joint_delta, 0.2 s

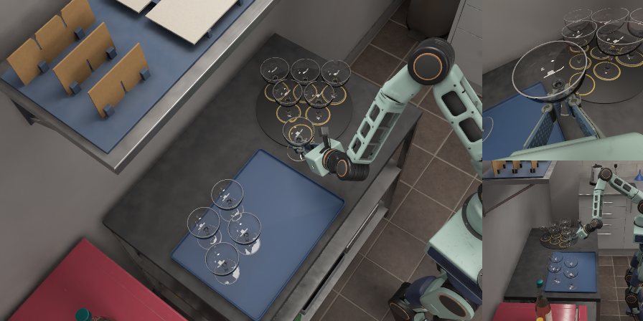R joints 10 53 42 127 43 -63 142, 576 148 85, 78 -8 -62, -10 -99 0, 8. Torso joints 433. Camera -47 771 1623, 41 -26 -88, -67 -73 -9

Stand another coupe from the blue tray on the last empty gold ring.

R520507485469497523489498
